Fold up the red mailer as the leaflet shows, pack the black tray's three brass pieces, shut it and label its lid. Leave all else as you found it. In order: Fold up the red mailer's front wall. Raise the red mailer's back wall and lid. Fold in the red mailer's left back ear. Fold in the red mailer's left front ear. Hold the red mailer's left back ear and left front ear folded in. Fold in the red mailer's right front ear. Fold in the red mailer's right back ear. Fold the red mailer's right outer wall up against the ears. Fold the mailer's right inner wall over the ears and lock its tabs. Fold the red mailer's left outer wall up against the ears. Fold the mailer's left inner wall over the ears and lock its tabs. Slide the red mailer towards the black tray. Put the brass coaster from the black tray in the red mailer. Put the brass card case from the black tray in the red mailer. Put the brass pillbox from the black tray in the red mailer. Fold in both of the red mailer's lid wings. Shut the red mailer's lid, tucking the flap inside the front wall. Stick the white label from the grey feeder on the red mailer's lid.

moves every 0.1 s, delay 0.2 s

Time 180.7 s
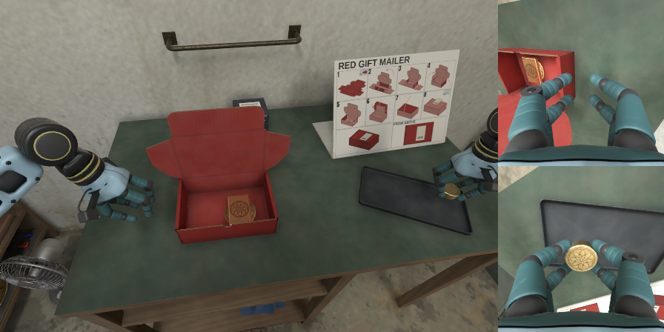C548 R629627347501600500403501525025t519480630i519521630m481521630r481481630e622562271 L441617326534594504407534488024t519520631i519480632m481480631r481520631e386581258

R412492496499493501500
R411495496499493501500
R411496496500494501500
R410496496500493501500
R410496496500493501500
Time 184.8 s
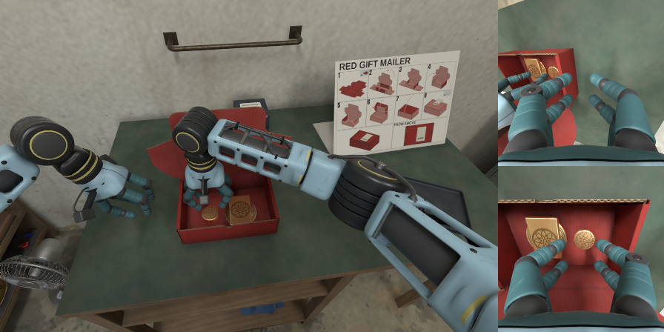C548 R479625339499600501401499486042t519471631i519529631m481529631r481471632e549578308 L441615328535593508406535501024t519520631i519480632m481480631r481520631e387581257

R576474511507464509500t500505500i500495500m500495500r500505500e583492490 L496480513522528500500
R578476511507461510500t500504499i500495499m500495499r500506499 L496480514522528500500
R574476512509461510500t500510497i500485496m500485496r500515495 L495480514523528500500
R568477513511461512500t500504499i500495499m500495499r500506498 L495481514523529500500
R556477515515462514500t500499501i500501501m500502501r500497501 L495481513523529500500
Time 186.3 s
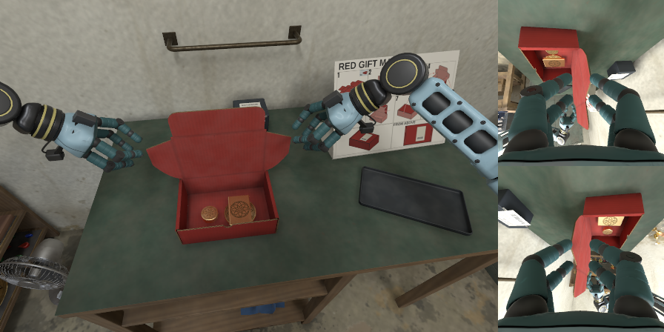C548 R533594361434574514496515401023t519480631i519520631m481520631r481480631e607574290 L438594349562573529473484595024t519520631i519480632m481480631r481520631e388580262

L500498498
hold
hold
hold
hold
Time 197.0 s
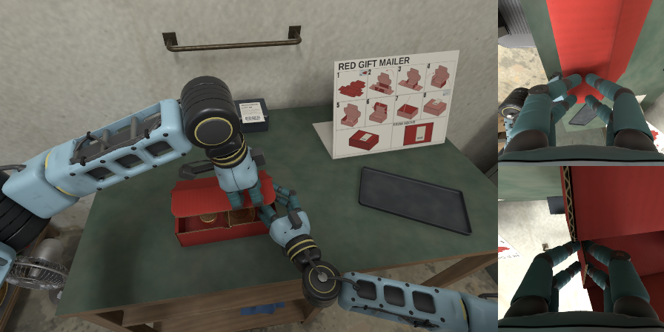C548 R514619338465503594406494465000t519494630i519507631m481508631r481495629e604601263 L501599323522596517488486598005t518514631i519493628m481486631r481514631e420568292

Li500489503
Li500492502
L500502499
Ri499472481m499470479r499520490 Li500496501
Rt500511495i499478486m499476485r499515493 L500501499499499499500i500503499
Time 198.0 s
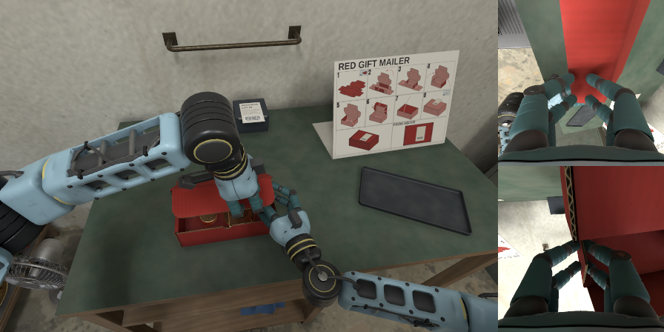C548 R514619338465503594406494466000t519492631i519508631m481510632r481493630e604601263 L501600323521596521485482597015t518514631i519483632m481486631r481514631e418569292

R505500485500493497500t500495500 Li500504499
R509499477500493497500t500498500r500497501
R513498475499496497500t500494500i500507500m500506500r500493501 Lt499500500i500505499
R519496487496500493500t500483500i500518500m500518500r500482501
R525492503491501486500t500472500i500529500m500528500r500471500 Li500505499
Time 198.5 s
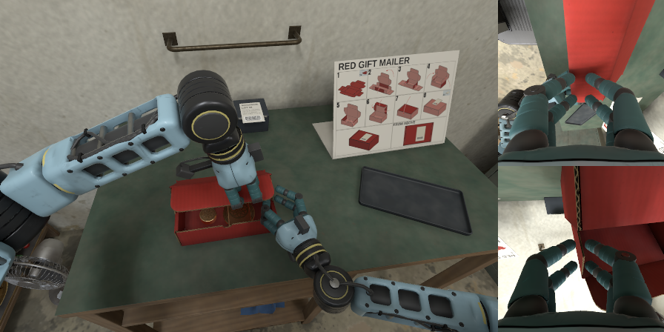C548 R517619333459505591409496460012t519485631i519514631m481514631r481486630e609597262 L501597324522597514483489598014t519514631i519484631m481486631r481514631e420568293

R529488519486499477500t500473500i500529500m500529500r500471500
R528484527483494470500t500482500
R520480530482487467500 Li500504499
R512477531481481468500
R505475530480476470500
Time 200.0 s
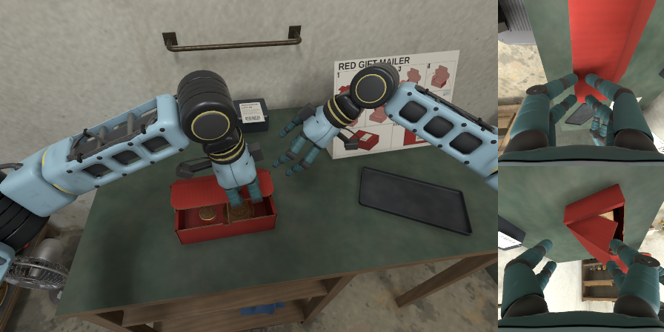C548 R522599353443582509478495403080t519452631i519548631m481548631r481452631e607568292 L501597324522596515483489598010t518514631i519487631m481486631r481514631e420568292

R471520527465515520500
R468523524468515519500
R464526519472513516500
R458531508480509511500
R453534499488506506500e462514506
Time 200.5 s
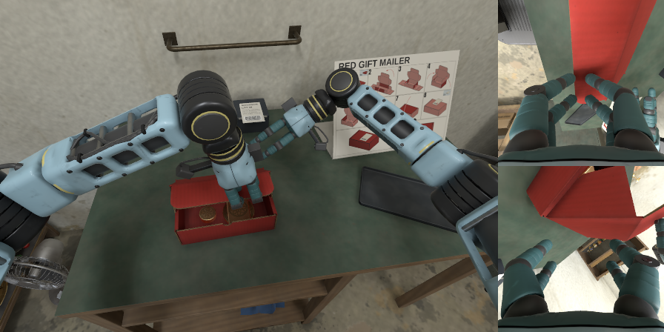C548 R509606364421559483473442423080t519452631i519548631m481548631r481452631e587576303 L501597324522596515483489598013t518514631i519484631m481486631r481514631e420568292

R455533492 Lt501501500i500501500
R463528491
R477518493 Li500502500
R489509496
Li500502500
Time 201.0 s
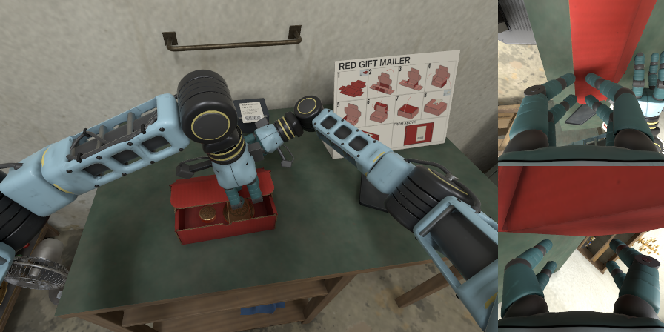C548 R491618363416550480474429434080t519452631i519548631m481548631r481452631e572582306 L501597324522596515483489598014t519514631i519484631m481486631r481514631e420568292

hold
Li500502500
Lt499500500
R500500498501500500500 Li500503499
R500502497502499501500
R501503496504498501500 L501502495499500500500
R501504496505497501500 L502505486498500499500
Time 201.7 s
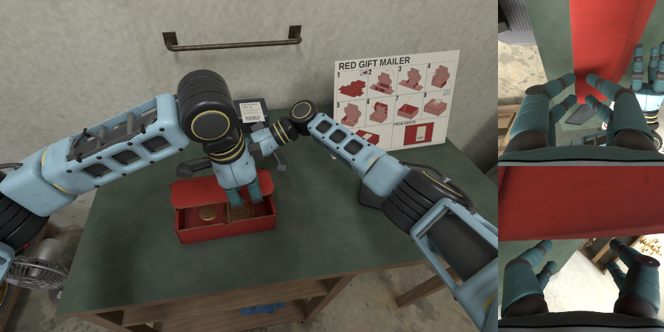C548 R490620363416550481473430434080t519452631i519548631m481548631r481452631e571583306 L501597324522596515483489598013t518514631i519485632m481486631r481514631e420568292

R501504495505497501500 L505510475496500499500t500499500
R501504495505497501500 L506514466495500499500
R501503495504497501500 L507519464494500499500i500499500
Ri500499500 L507525467493500499500
L506529478494500499500
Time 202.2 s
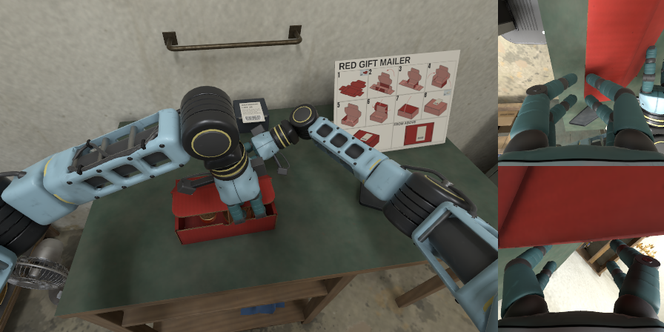C548 R490622362416550481477434428080t519452631i519549631m481548631r481452631e572585304 L502601316523597511483493598011t518515631i519487631m481486631r481514631e420570291

L503526492
L501523501501500500500
L499521505506500501500
L499524507513500502500t501502501
L498527509519500503500t501504501
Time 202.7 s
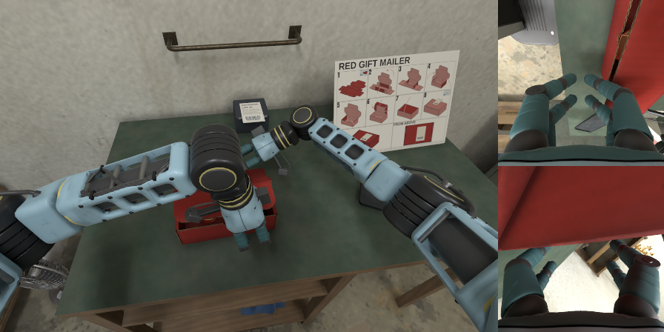C548 R490622362416550481478435427080t519452631i519548631m481548631r481452631e572585305 L504611310523597506482498598009t518511630i519486631m481486631r481514631e419576290

L497528513522501504500
L496526516521501504500t500506501
L495521520519500503500t500507502
L494515522517500503500
L494510522516500502500t500507502
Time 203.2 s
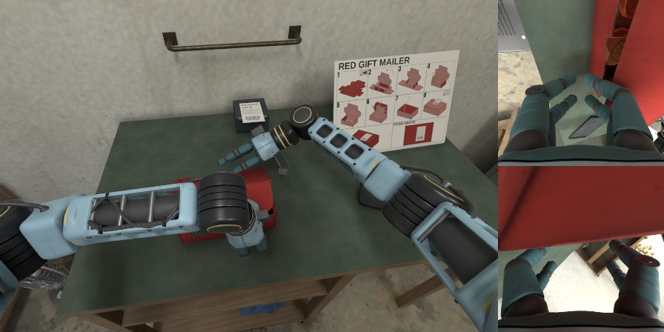C548 R490622362415550481478435428079t519452631i519547631m481548631r481452631e572585305 L503623315519593531484472594009t519511630i519486631m481486631r481514631e418579288

L494506519514500502500
L496503515511500502500t500506501
hold
Ri500500499
hold
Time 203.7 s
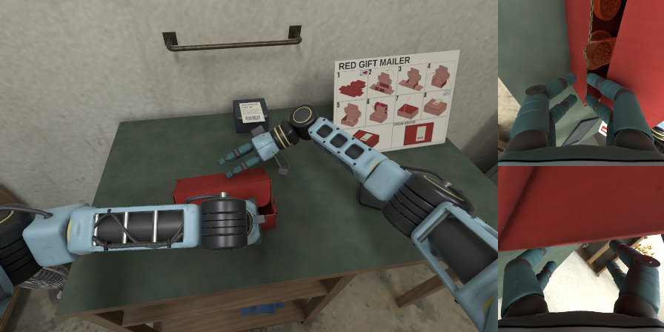C548 R490622362416550481478435428079t519452631i519548631m481548631r481452631e572585305 L501626323516586549484453587013t519515631i519486631m481486631r481514631e417580287

Lt499503501
hold
L499499501501500500500t499502501
R502501498504497501500i500501501 L500499503503500500500
R503502499508495502500 L501500504505500501500t500501501
R504503497511493502500 L502500503507500501500
R504503495512493502500 L501500501507500501500
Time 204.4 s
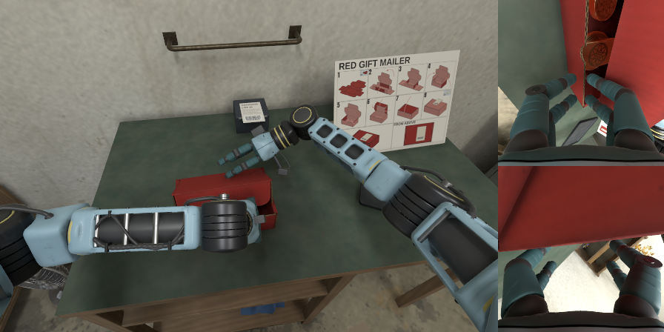C548 R490622362415550481479435427080t519452631i519548630m481548631r481452631e572585305 L501626323515585551484451586013t518515631i519486631m481486631r481514631e417580287

R504503494512493502500i500498501 L501499498507500501500
R504503494513493503500i500497501 L501500497507500501500t501503500
R504505493513492503500 L501499496507500501500
R504506493513492502500i500494500 L500499496506500501500t501505501
R503504495509494501500 L500500497504500501500
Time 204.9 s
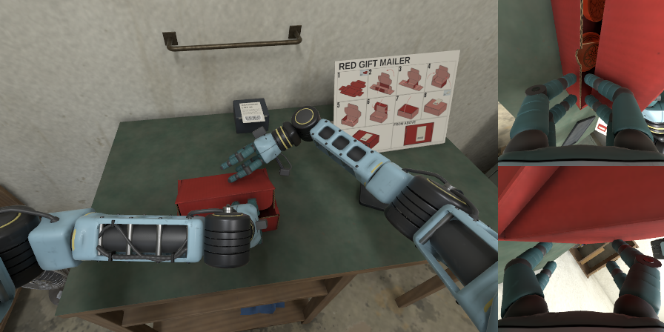C548 R491622361415550480488446417084t519452631i519552631m481548631r481452631e573586304 L502627324514580559485443581010t518512631i519486631m481486631r481514631e418581287

Ri500494500 Lt500505502
Lt500506502
R501502499502499500500 L500499501
hold
Ri500494501 Lt500506502
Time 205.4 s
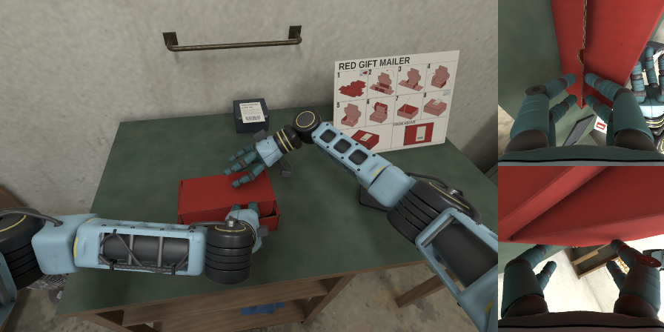C548 R492623359416550480495455411081t519452631i519550631m481548631r481452631e574587303 L502627323513577563485439578011t519513631i519486631m481486631r481514631e418582287

R503502498 L502497496499501500500
R507502495503500500500 L505495486498501500500t500507502
R509503493505499501500i500494500 L502487481492502499500
R508503493507498501500 L492476483485501498500t499505501
R505502495508496502500 L481470492479500498500t499498499
R502503496509495502500 L475470501476500499500t500495499
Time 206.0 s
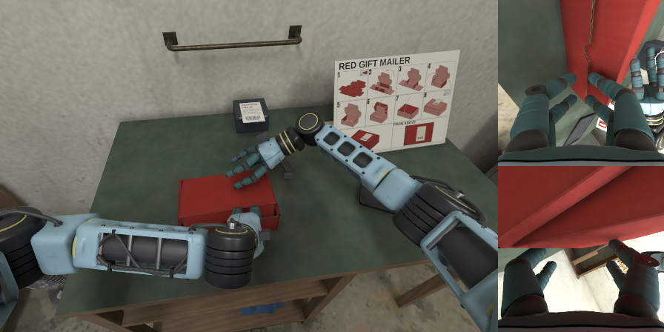C548 R494624358415550481495457410078t519452631i519546631m481548631r481452631e576588302 L503625318515580559486443581017t519519633i519486631m481486631r481514631e419582287

R502503496509495502500i500499500 L475477513474499500500
R502504496509495501500e503499499 L476485524474498503500
R503503497508496501500i500501500 L478492532474498505500
L479498534475498506500
Ri500501500 L483506530479498505500
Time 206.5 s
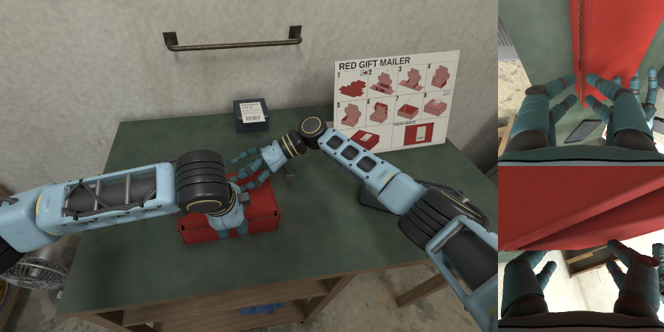C548 R495625357415550482502468405077t519452631i519545631m481548631r481452631e579589300 L493616322513595528485474595012t519514632i519486631m481486631r481514631e412575287

R501500498501499500500i500501500 L486516522484499504500
R502493501500500500500i500502500 L491521514490499502500
R504481506498501499500 L495520506
R508470510497502499500t500511500i500488500m500488500r500512500 L498516502
R513466510497502499500i500488500 L499513499
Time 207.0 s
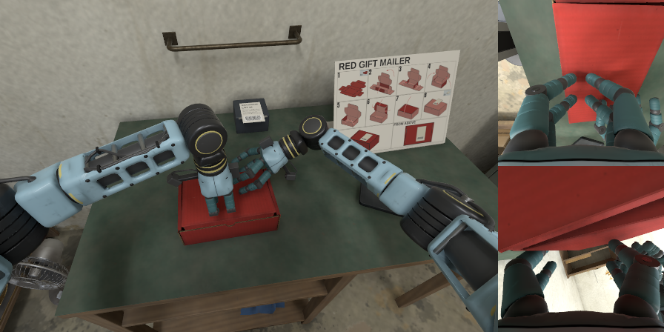C548 R496625357415550482503470405078t519452631i519547631m481548631r481452631e579589300 L486621331507600501484500599012t519514632i519486631m481486631r481514631e418573290

R517466509498502498500t500511500i500488500m500488500r500511500 L500513499
R521466510500503496500t500511500i500488500m500488500r500512500 L500513499
R520469512505504493500t500512500i500488500m500488500r500512500 L500511499
R517477513511504488500t500512500i500488500m500488500r500512500 L500507499
R512487513517504484500t500512500i500488500m500488500r500513500e513480503 L498496499
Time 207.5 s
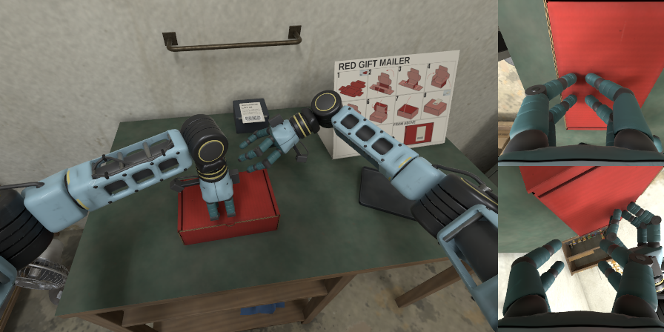C548 R502611362417553483498467406048t519467632i519532631m481533631r481467631e582583302 L486627332507600501483500599012t519514631i519486631m481486631r481514631e418575289

R507496514523505480500t500504499i500496499m500496499r500505499e513480503 L496482500t499501500
R505502515526505478500t500510497i500486496m500486496r500514496 L486468504500500497500
R503504514528505477500t500503499i500496499m500497499r500504499 L471458510501500495500
R503504514528505477500t500509497i500487496m500487496r500513496 L454459516501500492500
R503504514528505476500t500499502i500503502m500501502r500498502 L441465521502500490500
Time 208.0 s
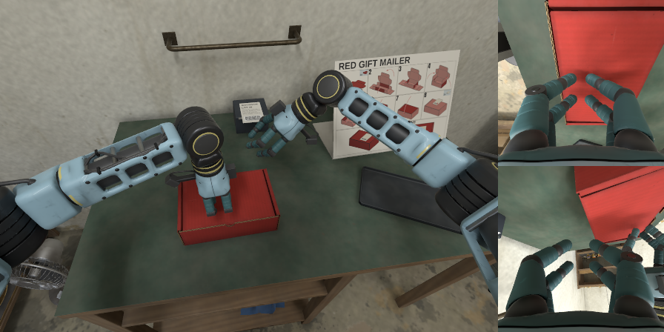C548 R507608368433574507487497401018t519482630i519517630m481518630r481483630e588575303 L484621333508600501483500599012t518514631i519486631m481486631r481514631e417574289

R503505514528505476500t500504499i500494498m500493498r500507498 L439473522502500489500
R503506514528505476500t500496502i500506503m500505503r500494503 L445480519502500491500t501500500
R503506514528505477500i500505502m500504502r500495502 L461486513501500494500
R503506514528505477500r500494502 L479492507501500497500
R504506514528505477500
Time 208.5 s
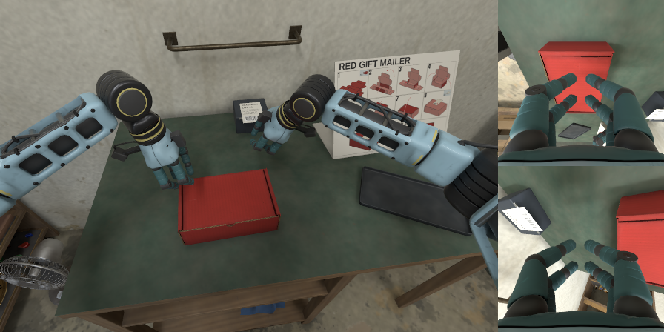C548 R510611376463582543487542410013t519484630i519514630m481514630r481486630e590571304 L462608342522597504483500599012t518514631i519486631m481486631r481514631e402569282

R504507514527505477500i500501500r500499500
R503506513525504479500 L500500499500500500500
R502505511521504482500
R502504507515503487500
R502502503509502493500
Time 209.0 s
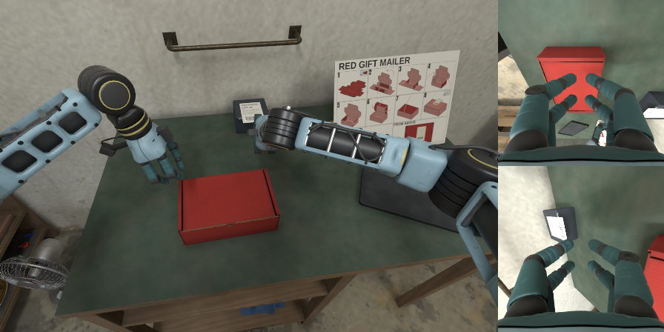C548 R511613383491566574501575434020t519482631i519518631m481518631r481482631e585571306 L458606343524597504483500599012t519514631i519486631m481486631r481514631e400569281

hold
hold
R500500499
hold
B501500500
B508500500
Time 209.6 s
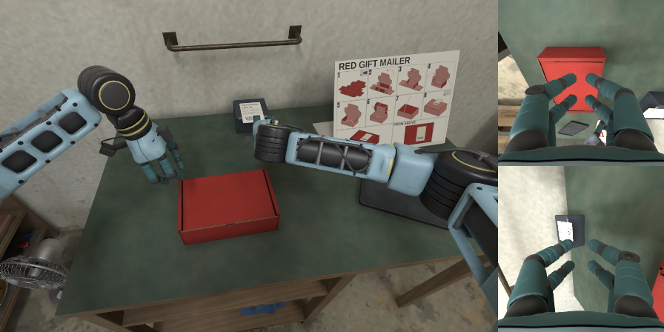C548 R512614385498558581507581442020t519482631i519518631m481518631r481482631e582573307 L458607343524597504483500599012t519514631i519486631m481486631r481514631e400569281

B518500500
B525500500
B524500500
B514500500
hold
